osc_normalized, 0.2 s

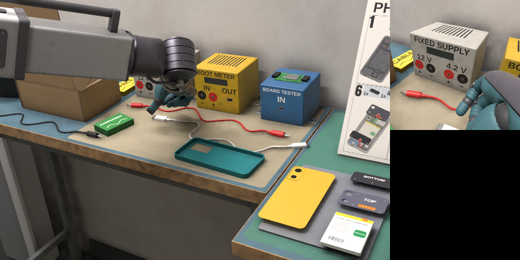R 630 -225 40, -5 54 -84, 100 9 0, 10, tips 18 27 104, 17 68 105, 6 36 87, -8 31 78, -18 32 71. Base. Camera -192 -838 505, 75 48 -46, 50 -86 -8

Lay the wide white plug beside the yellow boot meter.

[0.000, 0.000, 0.000, 0.000, 0.000, 0.000, 0.79, -0.006, -0.004, 0.005, -0.003, 0.013, 0.005, 0.000, 0.000, 0.000, 0.000, 0.000, 0.000, 0.000, 0.000, 0.000, 0.000, 0.000, 0.000]
